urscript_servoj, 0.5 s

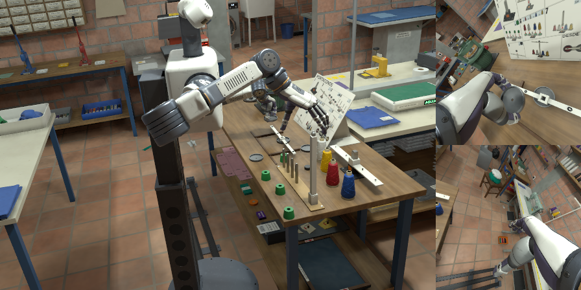R joints 65 110 -39 135 -92 78 -132, 359 -420 475, 0 -1 -100, 96 -29 0, 96, tips 15 -12 123, 21 106 124, 4 106 125, -13 107 122, -28 104 102. L joints -16 39 11 119 7 -90 67, 393 483 139, 0 0 -100, -49 -87 0, 64, tips 15 -7 124, 24 -86 126, 6 -86 125, -10 -43 56, -22 -42 51. Torso joints 830. Base. Camera 109 -1504 976, 0 90 -44, 99 -4 -10
servoj([1.1406, 1.9183, -0.6761, 2.3496, -1.5992, 1.3690, -2.3043]) # right
rq_move(0) # right
set_thumb([0.015, -0.012, 0.123]) # right
set_index([0.021, 0.106, 0.124]) # right
set_middle([0.004, 0.106, 0.125]) # right
set_ring([-0.013, 0.107, 0.122]) # right
set_little([-0.028, 0.104, 0.102]) # right
servoj([-0.2751, 0.6832, 0.1956, 2.0782, 0.1223, -1.5706, 1.1707]) # left
rq_move(85) # left
set_thumb([0.015, -0.007, 0.124]) # left
set_index([0.024, -0.086, 0.126]) # left
set_middle([0.006, -0.086, 0.125]) # left
set_ring([-0.010, -0.043, 0.056]) # left
set_little([-0.022, -0.042, 0.051]) # left
set_torso([0.830])
set_base([0.000, 0.000, 0.0000])

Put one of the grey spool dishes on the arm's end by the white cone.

servoj([-0.0745, 0.6979, -0.0497, 2.0506, 0.1824, -1.4685, 0.9725]) # left
rq_move(125) # left
set_thumb([0.016, -0.025, 0.123]) # left
set_index([0.023, -0.077, 0.125]) # left
set_middle([0.006, -0.076, 0.124]) # left
set_little([-0.021, -0.041, 0.052]) # left
set_base([0.000, 0.000, -0.0002])
